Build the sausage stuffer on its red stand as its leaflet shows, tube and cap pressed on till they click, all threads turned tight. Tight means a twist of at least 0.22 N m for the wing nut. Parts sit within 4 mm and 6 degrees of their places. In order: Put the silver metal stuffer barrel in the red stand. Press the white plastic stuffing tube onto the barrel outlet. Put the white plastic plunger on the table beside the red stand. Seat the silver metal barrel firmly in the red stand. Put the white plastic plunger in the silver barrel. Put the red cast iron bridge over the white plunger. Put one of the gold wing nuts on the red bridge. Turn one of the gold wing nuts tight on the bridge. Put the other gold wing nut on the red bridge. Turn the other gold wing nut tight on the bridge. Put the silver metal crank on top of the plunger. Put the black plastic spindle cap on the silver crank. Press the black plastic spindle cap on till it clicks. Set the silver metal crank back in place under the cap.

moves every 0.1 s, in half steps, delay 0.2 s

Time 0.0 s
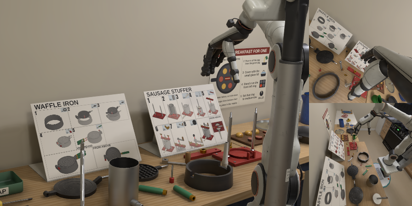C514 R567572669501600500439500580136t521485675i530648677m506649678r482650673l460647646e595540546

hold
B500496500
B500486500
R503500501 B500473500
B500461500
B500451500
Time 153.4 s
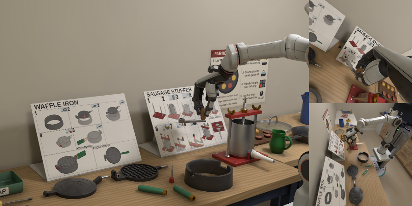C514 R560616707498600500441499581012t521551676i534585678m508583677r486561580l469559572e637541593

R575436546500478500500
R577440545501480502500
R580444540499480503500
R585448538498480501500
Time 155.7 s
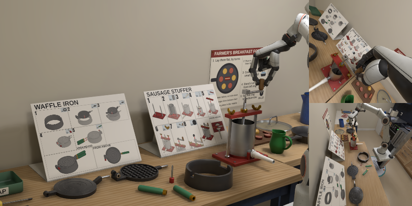C514 R623589730496600497411498546012t521551676i534585678m508583677r486561580l469559572e646548620

hold
hold
R502498495501504502500
R504500492501508502500
R507502489503512501500
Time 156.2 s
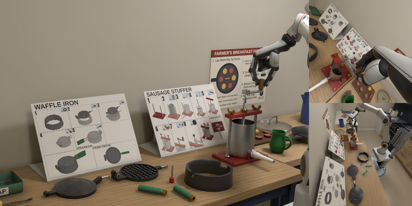C514 R623589730496600497411498546012t521551676i534585678m508583677r486561580l469559572e646547620

R507506489503514501500
R505508490503512501500
R504510492502506499500
R502512495
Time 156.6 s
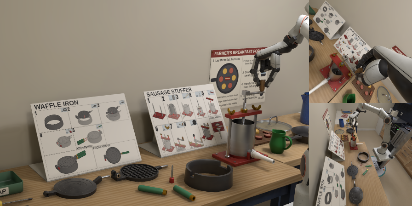C514 R624590728494600498416496554012t521551676i534585678m508583677r486561580l469559572e645545613

R500514500
R499512498
R499510498
hold
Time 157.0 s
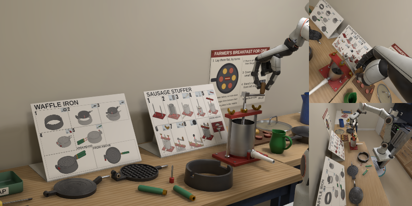C514 R624593728494600499417496556012t521550676i534585678m508583677r486561580l469559572e645544612

hold
hold
R499496496
R499490496
R499480496t503522493m501491497
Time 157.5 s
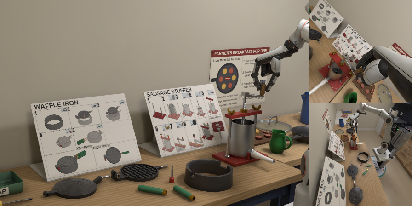C514 R625594728494600499417496556012t521550676i533584677m508583677r486561580l469559572e645544612

R499474496
R499478498
R499484498
R499490498500502500500
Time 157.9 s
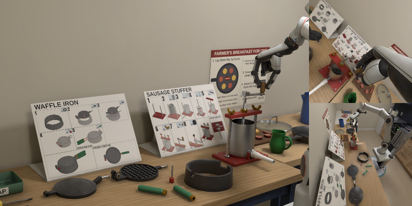C514 R624591727494600499417496556012t521550676i534585678m509583678r486561580l469559572e645544612

hold
hold
hold
hold
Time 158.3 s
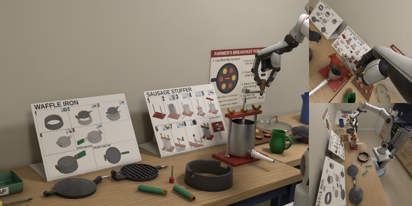C514 R624589728494600499418496557012t521550676i534585678m509583678r486561580l469559572e645544612

R500502500502500499500
R500504500503500497500
R499504498502500495500
R499502498502502495500
R499500498503502497500
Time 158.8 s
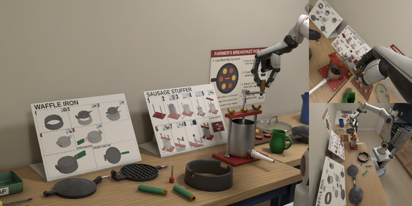C514 R624590728496600500418497556012t521550676i534585678m509583678r486561580l469559572e645544612

hold
R501498497
hold
hold
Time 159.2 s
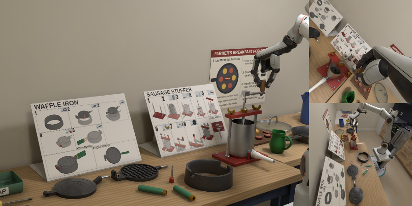C514 R624590728498600502418497557012t521550676i534585678m509583678r486561580l469559572e644544610

hold
R499500498
R499504498
R499508498
R499510498
R501512497
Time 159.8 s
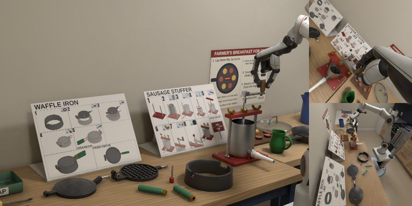C514 R624591728498600502418497557012t521550676i534585678m509583678r486561580l469559572e644544610

R501510497
R499508498
R499504498
hold
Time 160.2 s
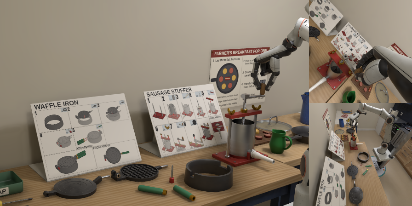C514 R624593728498600502418497557012t521550676i534585678m509583678r486561580l469559572e644544610

hold
hold
R501500497
R501504497
R501510497500502500500
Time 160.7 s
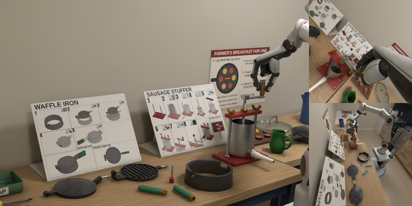C514 R624594728498600502418497557012t521550676i534585678m509583678r486561580l469559572e644544609

R501514496
R499512496
R499506498
R498502501500496500500
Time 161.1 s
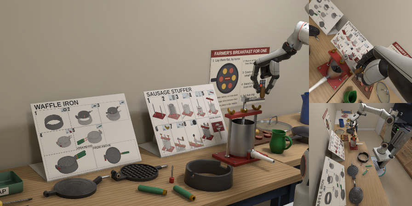C514 R625597728498600502418498558012t521550676i534585678m509583678r486561580l469559572e644543609

R495500504500490500500
R493498509500484500500
R490496514500478500500
R489496517500476500500
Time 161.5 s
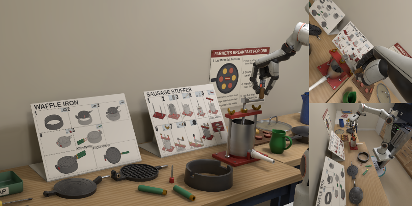C514 R624598729498600502416498554012t521550676i534585678m509583678r486561580l469559572e644544610

R488498515500476500500
R491498512501482502500
R494496506499488503500
hold
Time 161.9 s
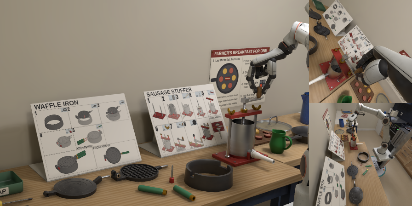C514 R621598732499600502407498538012t522550676i534585678m509583678r486561580l469559572e645547620

R499498498500498500500
R501498497
hold
Rt503521493i497486495m499490495
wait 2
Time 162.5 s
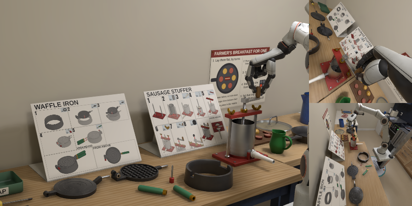C514 R621598733498600501406498534012t522550676i534585678m508583677r486561580l469559572e645549623

R504496492500506500500
R507496489500512500500
R508496487501514502500
R507498489500514500500t502516495i498489496m500493497
Rt501506499i499496499m500498499
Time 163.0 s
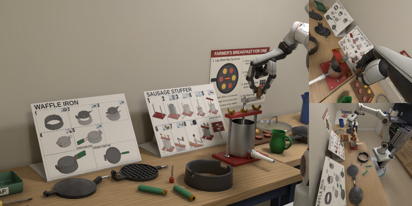C514 R622598732498600501408498539012t522550676i533585678m508582677r486561580l469559572e645548621

Rt500499500i500501500m500501500
Rt500499500m500501500
Rt500499500i500502500m500502500
Rt500498500i500502500m500502500
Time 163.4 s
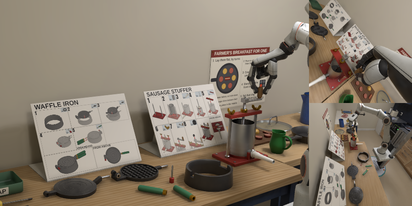C514 R622598731498600501410498544015t522548677i534586678m508584677r486561580l469559572e645546618

Rt500494500i500506500m500506500r500499502l500499502
Rt500487499i500511500m500513500r500498506
Rt500490500i500508500m501511500r500498505l501497507
Rt500495500m501506500r500498509l501499504
